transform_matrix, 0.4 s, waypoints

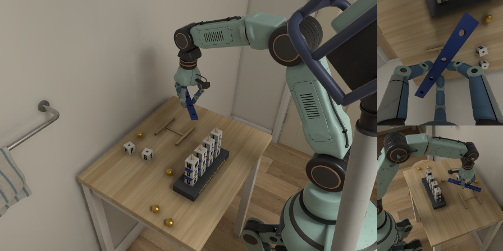R 480 -122 187, 1 -1 -100, 79 61 0, 29, tips 0 -25 147, 19 11 146, -18 11 146. Base. Camera 101 727 880, 30 -69 -66, -91 -42 3
matrix: -0.612 0.791 0.010 0.480 0.791 0.612 -0.005 -0.122 -0.011 0.005 -1.000 0.187; gripper: 0.029; thumb: 0.000 -0.025 0.147; index: 0.019 0.011 0.146; middle: -0.018 0.011 0.146
base: 0.000 0.000 0.000

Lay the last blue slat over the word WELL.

matrix: -0.210 0.978 0.009 0.408 0.978 0.210 -0.003 -0.043 -0.005 0.008 -1.000 0.196; gripper: 0.014; thumb: 0.000 -0.019 0.145; index: 0.019 0.007 0.145; middle: -0.018 0.007 0.145
